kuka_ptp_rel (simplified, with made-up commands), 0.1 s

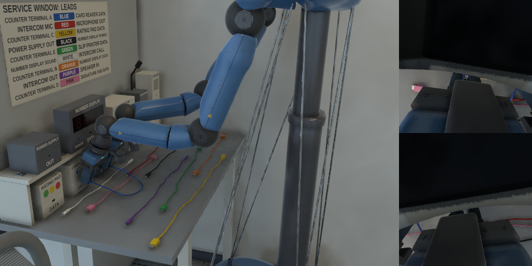R joints -37 31 56 -17 -69 44, 599 103 51, 41 -3 -91, -5 -100 1, 17. L joints 4 12 84 3 -72 -7, 605 241 49, 41 -2 -91, -5 -100 0, 17. Torso joints 734. Base. Camera -78 1392 655, 22 -92 -32, -97 -24 1

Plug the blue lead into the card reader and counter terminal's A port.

R: PTP_REL {A1 -0.04, A2 -0.19, A3 0.28, A4 -0.03, A5 0.04, A6 0.08}
R: GRIP(0.4)
L: PTP_REL {A1 -0.07, A2 -0.02, A3 0.06, A4 -0.12, A5 -0.05, A6 0.04}
L: GRIP(0.4)
